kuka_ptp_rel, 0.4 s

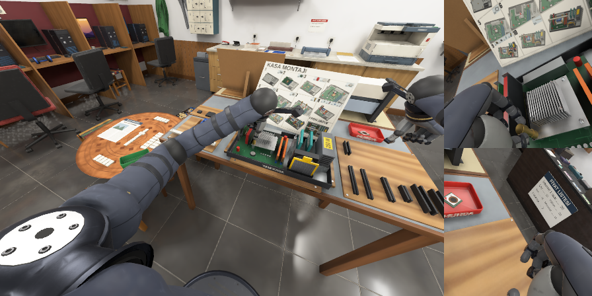R joints 98 24 -95 42 -119 84 -106, 747 -343 921, 0 1 -100, 56 -83 -1, 25, tips 17 19 106, 16 75 108, 6 44 74, -10 40 66, -21 39 60. L joints 66 20 -49 96 27 -108 59, 617 122 891, 2 4 -100, -96 -27 -3, 3, tips 13 -34 124, 18 -59 126, 7 -45 70, -10 -42 62, -21 -40 56. Torso joints 544. Base. Camera 125 36 1261, 66 32 -68, 44 -90 0

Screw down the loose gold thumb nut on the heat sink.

R: PTP_REL {A1 -0.03, A2 -0.10, A3 0.00, A4 -0.20, A5 0.01, A6 -0.05, A7 -0.09}
R: GRIP(25.4)
L: PTP_REL {A1 0.00, A2 -0.02, A3 0.00, A4 -0.08, A5 0.00, A6 0.05, A7 -0.03}
L: GRIP(0.0)
L: SET_thumb({thumb_x -0.5, thumb_y -2.5, thumb_z 1.0})
L: SET_index({index_x 1.6, index_y 1.4, index_z 0.1})
